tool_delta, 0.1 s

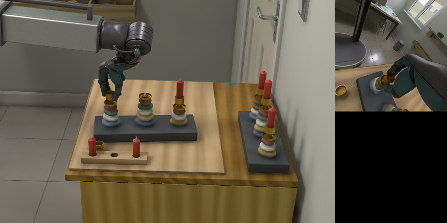R -144 725 1429, -1 100 0, -65 -1 76, 24, tips 15 28 122, 24 68 123, 7 67 123, -8 31 78, -18 33 70. Base. Camera 1667, 1 48 88, 100 -3 0

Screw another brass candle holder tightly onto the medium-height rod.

R500500500500500503496t500499500i500496500m500496500r500500499l500500500 B500500500
